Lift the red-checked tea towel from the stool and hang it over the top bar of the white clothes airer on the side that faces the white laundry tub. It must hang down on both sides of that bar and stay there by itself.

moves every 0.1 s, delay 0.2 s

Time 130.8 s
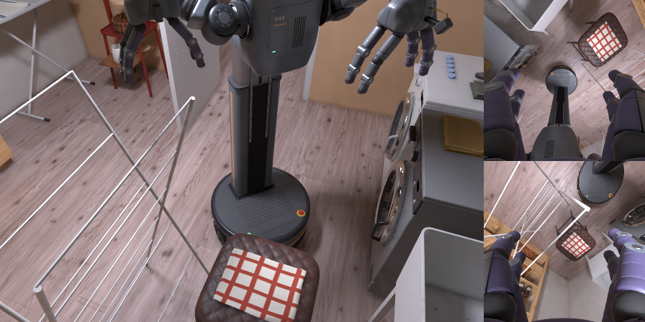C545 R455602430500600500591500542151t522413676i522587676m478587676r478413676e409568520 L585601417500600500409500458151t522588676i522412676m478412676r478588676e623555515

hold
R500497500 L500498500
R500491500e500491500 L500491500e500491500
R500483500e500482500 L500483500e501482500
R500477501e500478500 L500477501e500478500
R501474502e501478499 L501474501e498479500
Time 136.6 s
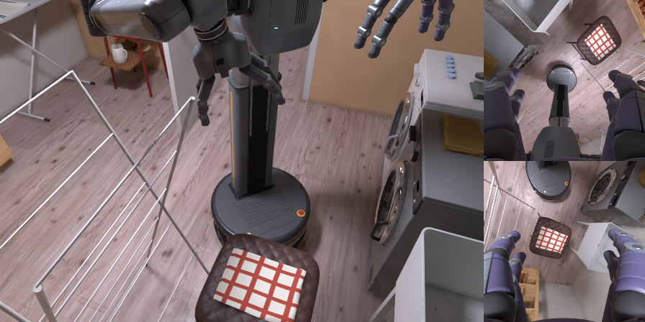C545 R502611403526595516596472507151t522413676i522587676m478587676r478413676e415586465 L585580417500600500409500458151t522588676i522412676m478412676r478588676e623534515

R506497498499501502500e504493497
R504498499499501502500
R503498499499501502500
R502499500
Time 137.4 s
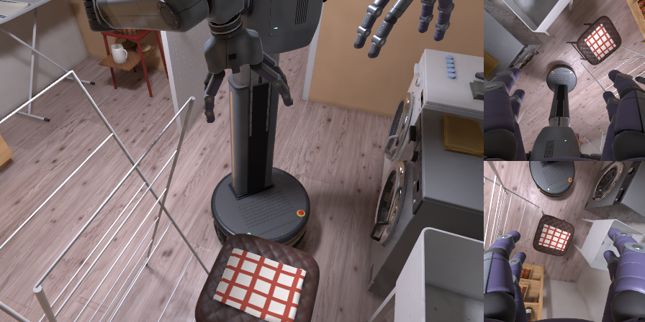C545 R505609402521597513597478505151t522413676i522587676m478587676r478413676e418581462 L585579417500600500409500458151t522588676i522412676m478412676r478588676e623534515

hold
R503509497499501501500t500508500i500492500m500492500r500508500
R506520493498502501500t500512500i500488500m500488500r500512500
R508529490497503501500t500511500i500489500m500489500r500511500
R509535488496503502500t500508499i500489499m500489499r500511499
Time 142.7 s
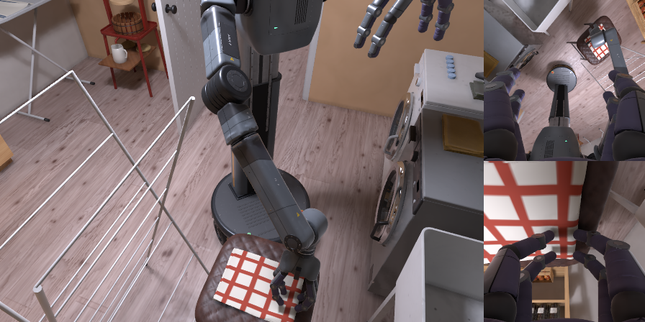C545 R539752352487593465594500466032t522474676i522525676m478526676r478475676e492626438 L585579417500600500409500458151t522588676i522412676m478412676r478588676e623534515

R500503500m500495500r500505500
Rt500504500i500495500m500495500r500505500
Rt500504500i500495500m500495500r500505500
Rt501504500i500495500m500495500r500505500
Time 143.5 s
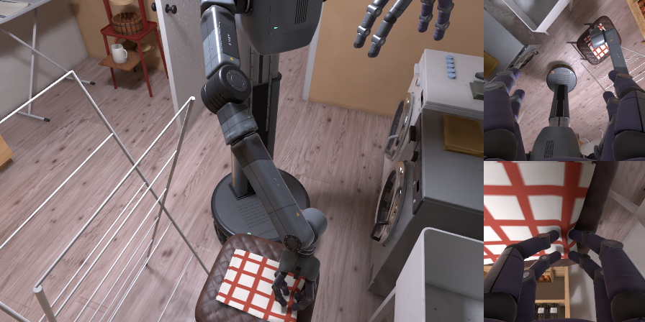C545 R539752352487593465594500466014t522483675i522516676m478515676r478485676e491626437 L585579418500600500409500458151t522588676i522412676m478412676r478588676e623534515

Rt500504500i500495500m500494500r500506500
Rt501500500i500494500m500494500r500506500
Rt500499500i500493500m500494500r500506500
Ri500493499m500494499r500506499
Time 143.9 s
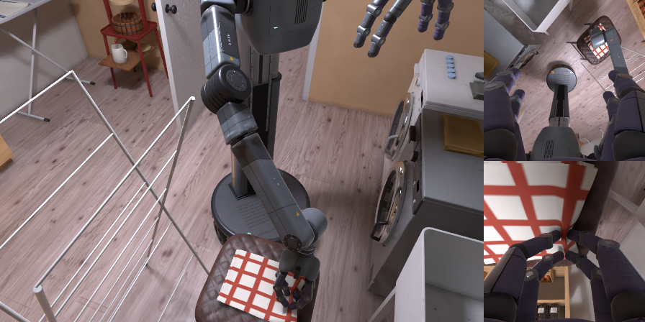C545 R539752352487593465594500466007t522486676i522513677m478509676r478491676e491626437 L585579418500600500409500458151t522588676i522412676m478412676r478588676e623534515

R499503501i500493499m500493499r500507499
Ri500492499
Rt501502500i500497499m500495498r500505498
Rt501512495i500484492m500481490r500519490
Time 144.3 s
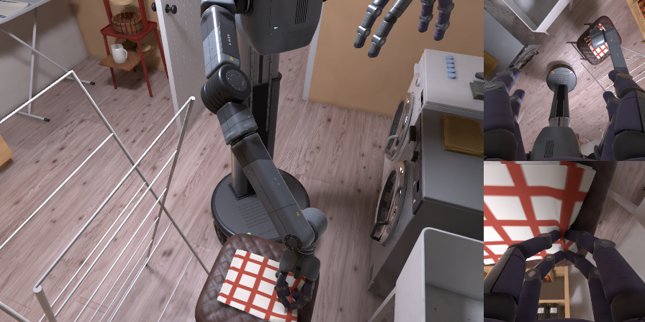C545 R539752352487593465594500466004t521485676i522508677m478508678r478492678e491626437 L585579417500600500409500458151t522588676i522412676m478412676r478588676e623534515

Rt501522490i500472483m500469481r500531481
R499503500t500527487i500464477m500461475r500539475
hold
Rt500525487
hold
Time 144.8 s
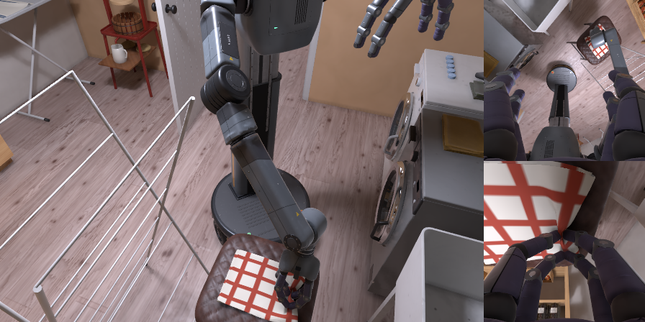C545 R539752352487593465594500466000t522487676i522506676m478506677r478494677e491626437 L585579417500600500409500458151t522588676i522412676m478412676r478588676e623534515

hold
R499488500
R497473500501500500500
R495458499502500499500
R494450500503500499500
R493445500
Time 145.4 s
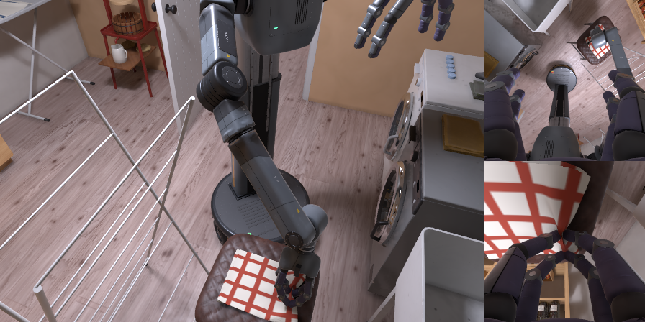C545 R538747352487593465594500466000t522487676i522506676m478506677r478494677e487621435 L585579417500600500409500458151t522588676i522412676m478412676r478588676e623534515

R492445501503500500500
R490446500503500500500
R488447499503500499500
R486448500504500499500e474473503
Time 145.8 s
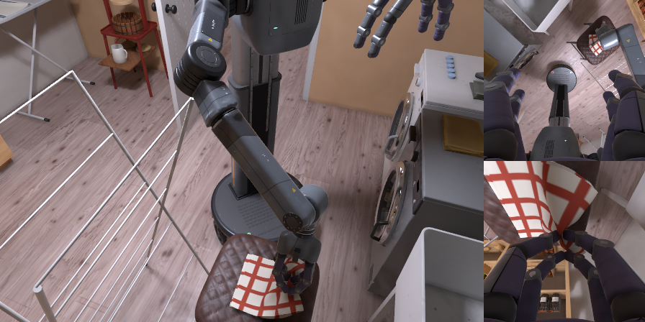C545 R535724352489594468594500466000t522487676i522506676m478506677r478494677e474606433 L585579417500600500409500458151t522588676i522412676m478412676r478588676e623534515

R484448500e476474505
R482448500503501500500e475477507
R480449500503501500500e475481508
R478449500503500500500e474482510
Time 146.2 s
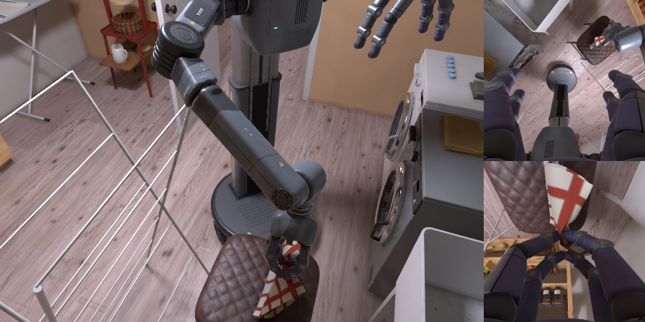C545 R529701352490595471594500466000t522487676i522506676m478506677r478494677e462594434 L585579417500600500409500458151t522588676i522412676m478412676r478588676e623534515

R476451501503500499500e475484510
R474452501504500499500e477484511
R472453500e478488511
R470454500503500500500e478491512
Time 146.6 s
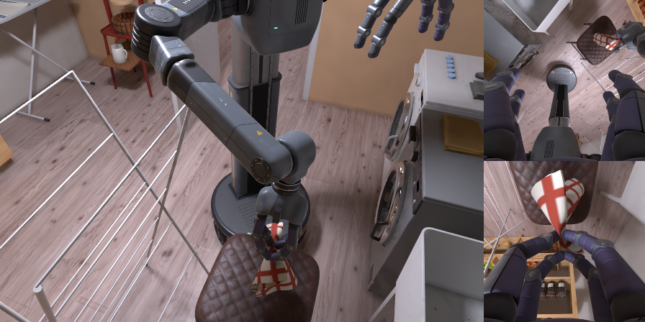C545 R520679353491596475594500466000t522487676i522506676m478506677r478494677e450586438 L585579417500600500409500458151t522588676i522412676m478412676r478588676e623534515

R469455501503500500500e480490512
R468457501503501500500
R466458500503501500500
R464460500503500500500
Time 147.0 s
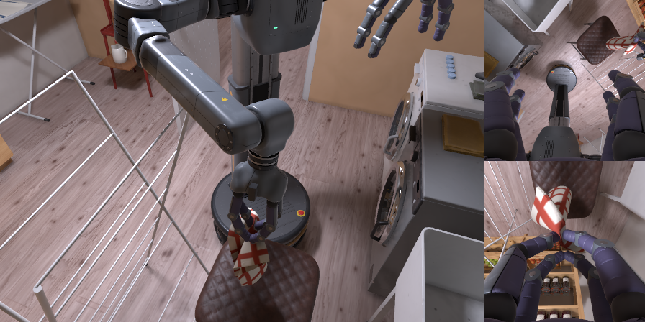C545 R507658353492597478594500466000t522487676i522506676m478506677r478494677e440581444 L585579417500600500409500458151t522588676i522412676m478412676r478588676e623534515

R463461500503500500500
R461463501502500500500
R461464501502500500500
R464469501503500500500
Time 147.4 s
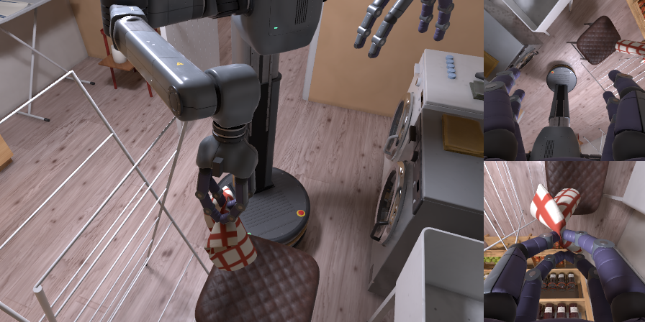C545 R491641353493598482594500466000t522487676i522506676m478506677r478494677e432579450 L585579417500600500409500458151t522588676i522412676m478412676r478588676e623534515

R468474501
R475480500501501500500
R483486500501501500500
R491493500
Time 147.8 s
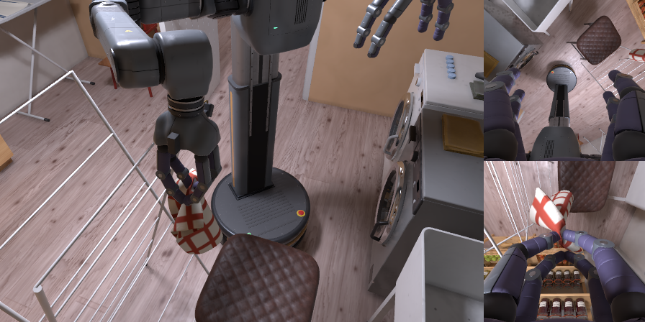C545 R475627354494599485594500466000t522487676i522506676m478506677r478494677e426579455 L585579417500600500409500458151t522588676i522412676m478412676r478588676e623534515

hold
hold
Rt500520491i500472484m500469482r500531482
Rt500514494i500480490m500477488r500523488
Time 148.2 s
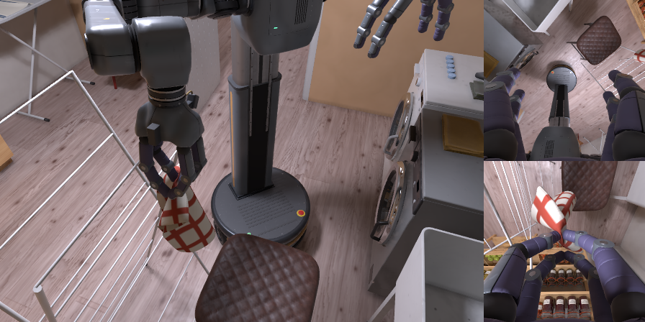C545 R470623354494599486594500466000t522487676i522506676m478506677r478494677e425578455 L585579417500600500409500458151t522588676i522412676m478412676r478588676e623534515

Rt500512495i500483491m500480490r500520490
hold
hold
R489498508499500499500
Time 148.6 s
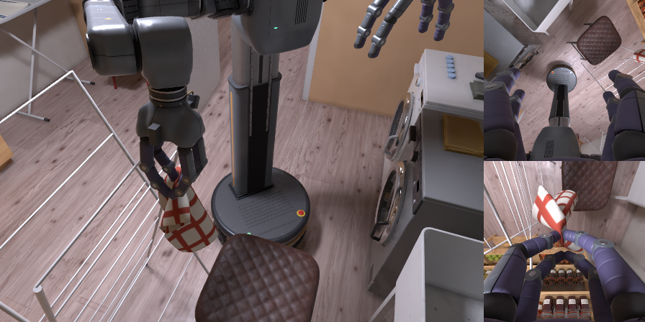C545 R470623354494599486594501466000t522487676i522506676m478507677r478493677e426578455 L585579417500600500409500458151t522588676i522412676m478412676r478588676e623534515

R476497517497500499500
R464497525496500498500
R457496531495500497500
R455496533495500497500t500513495i500481491m500478489r500522489
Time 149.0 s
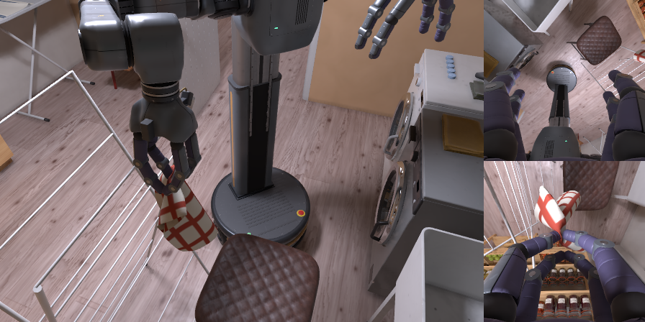C545 R465623357495599484594499466000t522487676i522506676m478507677r478493677e420581460 L586580417500600500409500458151t522588676i522412676m478412676r478588676e623534515

R456496531495500497500
R458498528496500496500t501516493i500477488m500474486r500526486e480532538
R461500525496501494500t501518492i500474486m500471484r500529484e484535537
R464506519495501490500t500520490i500470483m500468481r500532481e489535534
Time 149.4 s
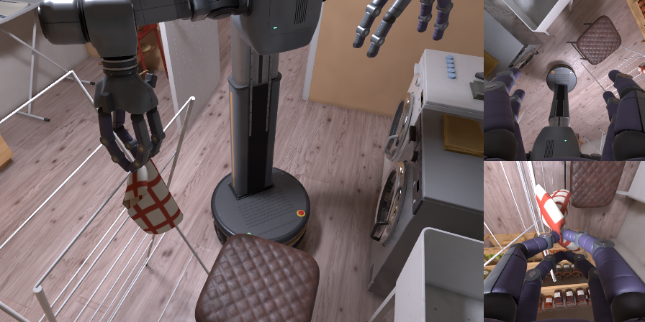C545 R446621371499597475594492466000t522487676i522506676m478507677r478493677e406594478 L585579417500600500409500458151t522588676i522412676m478412676r478588676e623534515

R468512514495500486500t500522488i500467480m500465478r500535478
R472519511495500484500t500521489i500469481m500466480r500534480
R476523508495500484500t500515493i500477488m500474487r500525487
R483527506495500484500t500511495i500482491m500480490r500520490
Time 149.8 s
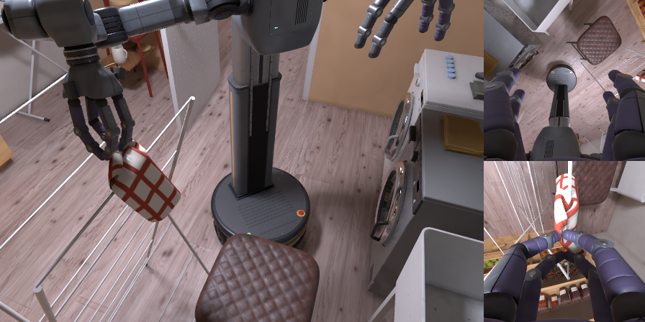C545 R430623379514593467591475467000t522487676i522506676m478506677r478494677e401609494 L585579417500600500409500458151t522588676i522412676m478412676r478588676e623534515

R489529504494500484500e504530523
R495528502495500486500t501513495i500480490m500478489r500522489e506529518
R500524500495500488500t501512495i500482491m500479490r500520490
R502518499496500490500
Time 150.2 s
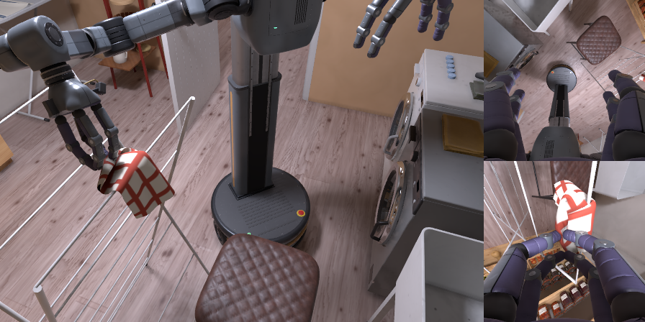C545 R423635382536584459581450470000t522487676i522507676m478507677r478493677e401622506 L585579417500600500409500458151t522588676i522412676m478412676r478588676e623534515

R502513500498500493500
R502507500499500496500
hold
hold
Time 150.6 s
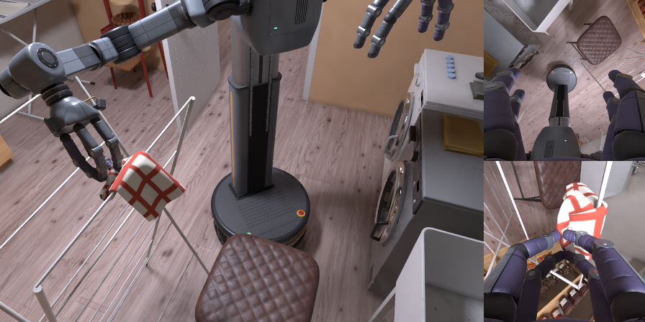C545 R423643382549575455573437473000t522487676i522507676m478507677r478493677e403629510 L585579417500600500409500458151t522588676i522412676m478412676r478588676e623534515

hold
hold
hold
hold
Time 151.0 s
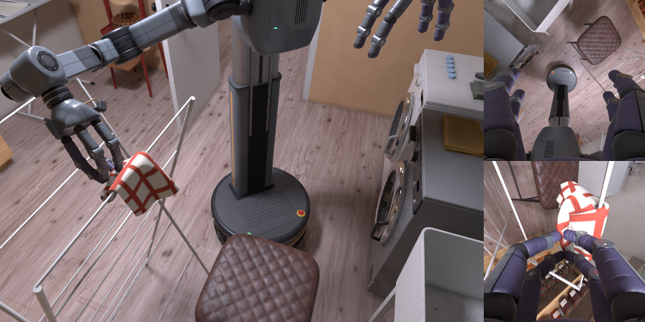C545 R424644382550574455572436474000t522487676i522507676m478507677r478493677e403630511 L585579417500600500409500458151t522588676i522412676m478412676r478588676e623534515

hold
hold
hold
hold
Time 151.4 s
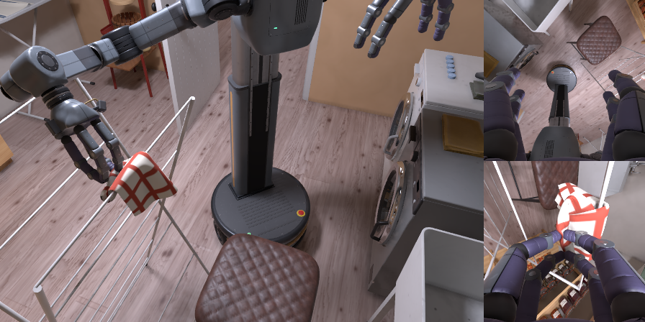C545 R424644382550574455572436474000t522487676i522507676m478507677r478493677e403630511 L585579417500600500409500458151t522588676i522412676m478412676r478588676e623534515

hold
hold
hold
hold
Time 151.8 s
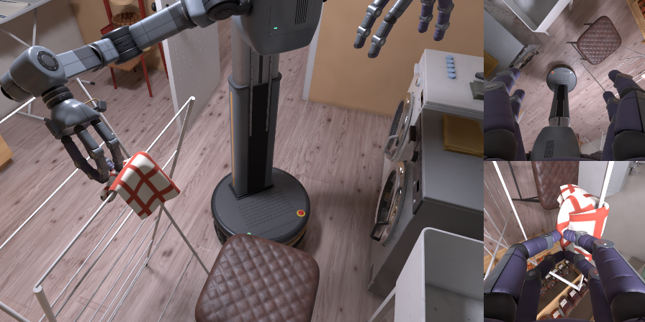C545 R424644382550574455572436474000t522487676i522507676m478507677r478493677e403630511 L585579417500600500409500458151t522588676i522412676m478412676r478588676e623534515

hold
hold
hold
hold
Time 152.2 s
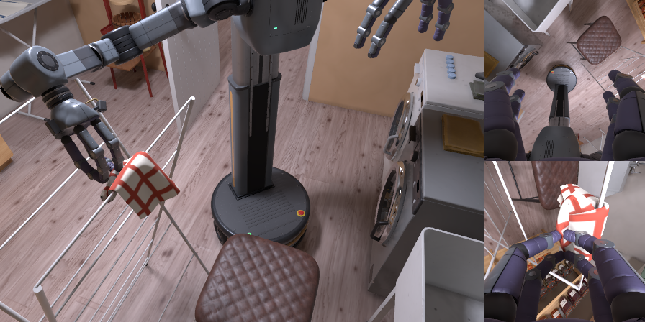C545 R424644382550574455572436474000t522487676i522507676m478507677r478493677e403630511 L585579417500600500409500458151t522588676i522412676m478412676r478588676e623534515

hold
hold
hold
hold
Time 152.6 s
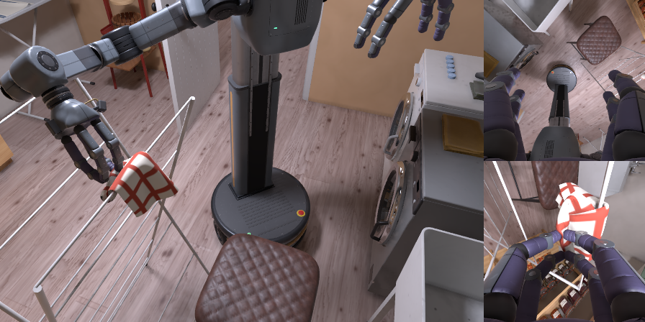C545 R424644382550574455572436474000t522487676i522507676m478507677r478493677e403630511 L585579417500600500409500458151t522588676i522412676m478412676r478588676e623534515

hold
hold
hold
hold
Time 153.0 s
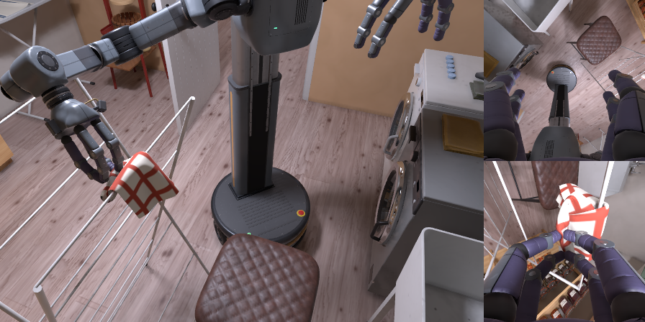C545 R424644382550574455572436474000t522487676i522507676m478507677r478493677e403630511 L585579417500600500409500458151t522588676i522412676m478412676r478588676e623534515

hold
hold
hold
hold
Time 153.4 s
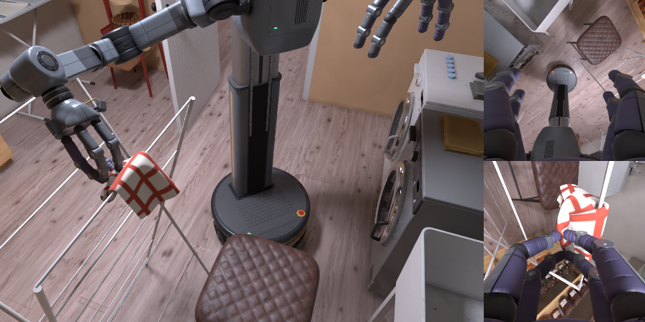C545 R424644382550574455572436474000t522487676i522507676m478507677r478493677e403630511 L585579417500600500409500458151t522588676i522412676m478412676r478588676e623534515

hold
R498500501t500511495i500483491m500480490
R495499503t500508496i500489494m500487493r500513493
R490496507t500498499i500505498m500504497r500495497
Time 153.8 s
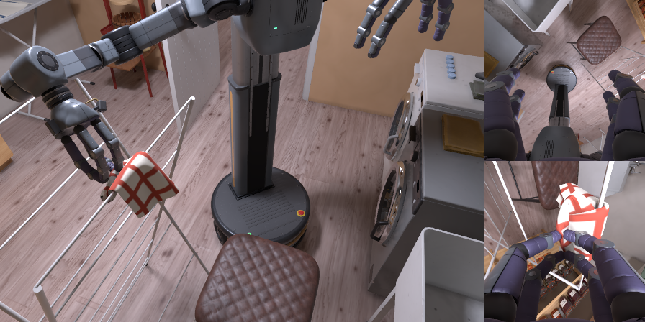C545 R424644382550574455572436474000t522487676i522507676m478507677r478493677e403630511 L585579417500600500409500458151t522588676i522412676m478412676r478588676e623534515

R486492511500500501500t500501500i500506500m500506499r500494499e501502504
R480485516500500502500t500491501i500515501m500514500r500486500e500500505
R476479520501500504500t500495501i500511501m500508501r500492501e497495505
R478473521503500507500t500489500i500514500m500513500r500487500e495490502
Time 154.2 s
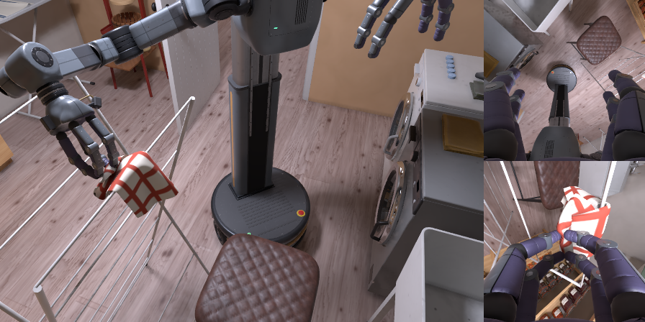C545 R419642384549574455572436474005t522486675i522510675m478509675r478490675e403630512 L585579417500600500409500458151t522588676i522412676m478412676r478588676e623534515

R483466520504500509500t500498500i500503500m500504500r500496500e494485498
R490462517505500511500t500491500i500509500m500511500r500490500e493480495
R496462515505500513500t500485500i500514500m500516500r500484500e494480491
R498465512505500513500t500477500i500522500m500523500r500477500e494478492
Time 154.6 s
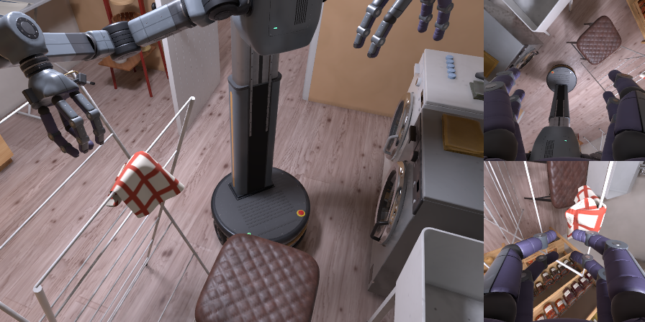C545 R409630394542580457578444472028t522477676i522524676m478522676r478478676e401627514 L585579417500600500409500458151t522588676i522412676m478412676r478588676e623534515

R499469510504500511500t500475500i500526500m500526500r500473500e493474495
R499476508503500508500t500474500i500527500m500527500r500473500e493473500
R500483506503499506500t500476500i500526500m500526500r500474500e495479501
R500491503e498489499
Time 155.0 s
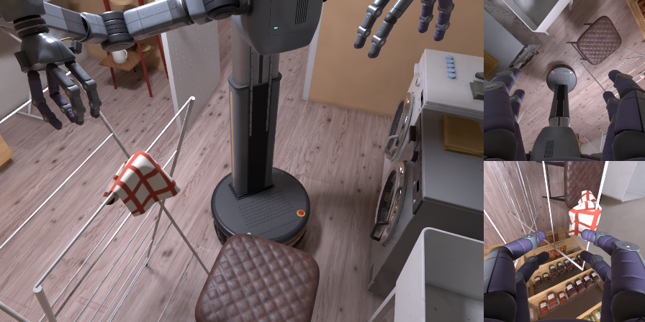C545 R407615399527589462586461468070t522455676i522543676m478543676r478456676e399617511 L585579417500600500409500458151t522588676i522412676m478412676r478588676e623534515

hold
hold
hold
hold
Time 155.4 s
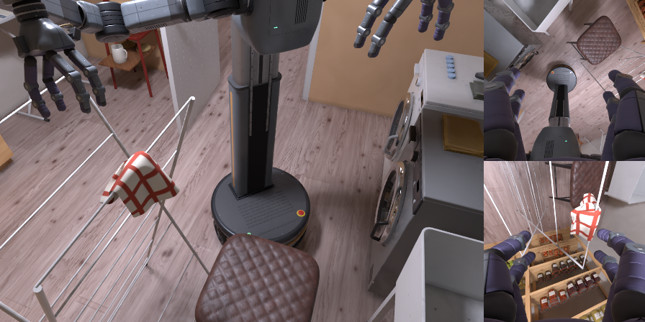C545 R407611401522591465588466468118t522431676i522568676m478568676r478431676e397611511 L585579417500600500409500458151t522588676i522412676m478412676r478588676e623533515

hold
hold
hold
hold
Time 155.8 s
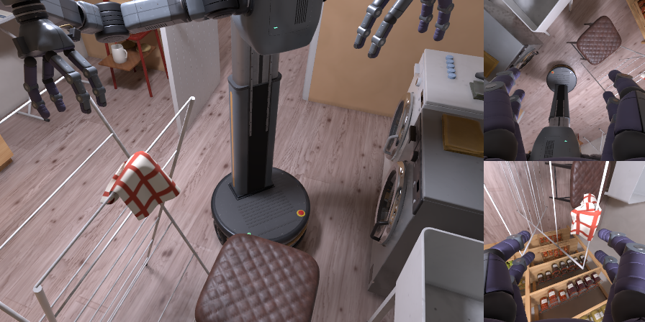C545 R407611401522591465588466468119t522431676i522569676m478569676r478431676e397611511 L585579417500600500409500458151t522588676i522412676m478412676r478588676e623534515

hold
hold
hold
hold
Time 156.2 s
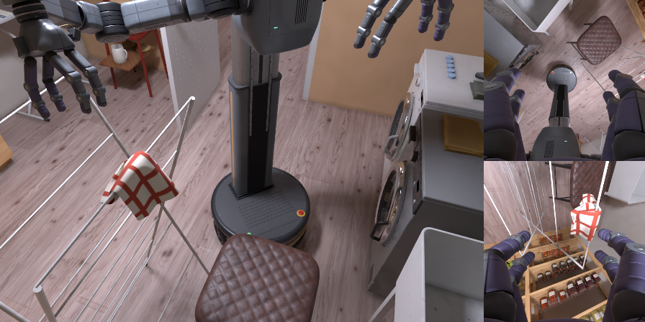C545 R407611401522591465588466468119t522431676i522569676m478569676r478431676e397611511 L585579417500600500409500458151t522588676i522412676m478412676r478588676e623534515

hold
hold
hold
hold
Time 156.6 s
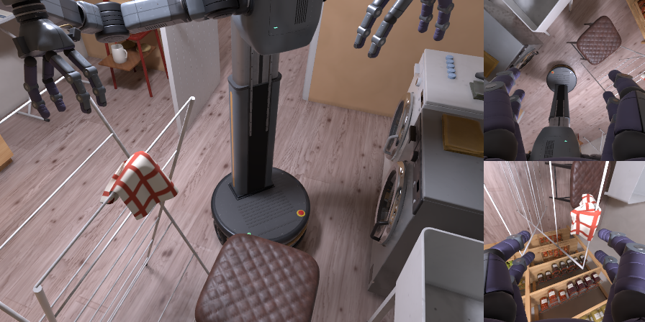C545 R407611401522591465588466468119t522431676i522569676m478569676r478431676e397611511 L585579417500600500409500458151t522588676i522412676m478412676r478588676e623534515

hold
hold
hold
hold
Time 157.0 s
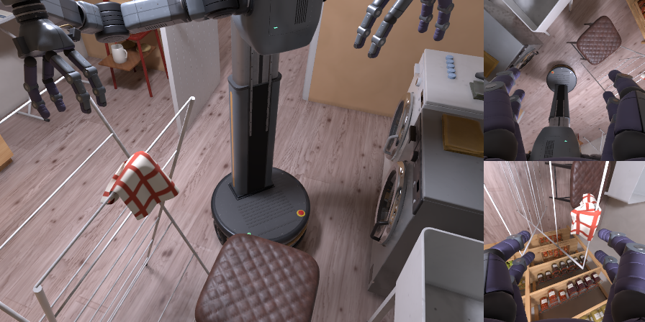C545 R407611401522591465588466468119t522431676i522569676m478569676r478431676e397611511 L585579417500600500409500458151t522588676i522412676m478412676r478588676e623534515

hold
hold
hold
hold
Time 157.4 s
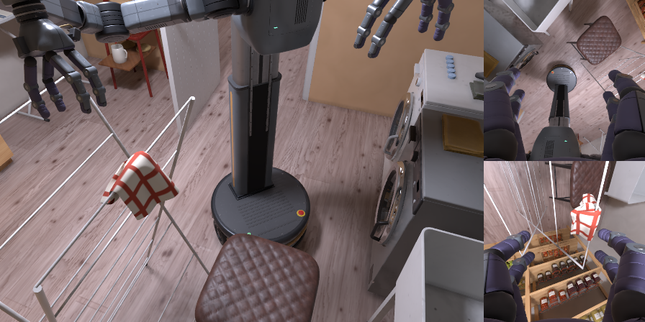C545 R407611401522591465588466468119t522431676i522569676m478569676r478431676e397611511 L585579417500600500409500458151t522588676i522412676m478412676r478588676e623534515

hold
hold
hold
hold
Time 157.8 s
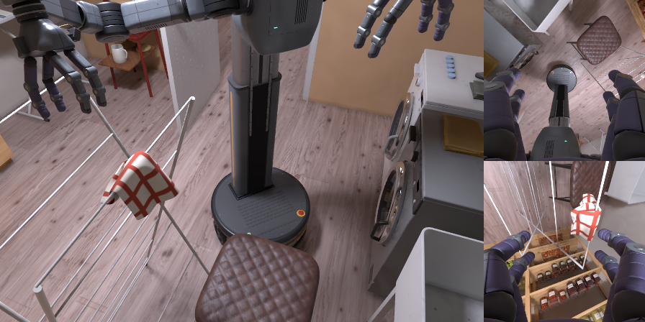C545 R407611401522591465588466468119t522431676i522569676m478569676r478431676e397611511 L585579417500600500409500458151t522588676i522412676m478412676r478588676e623534515

done
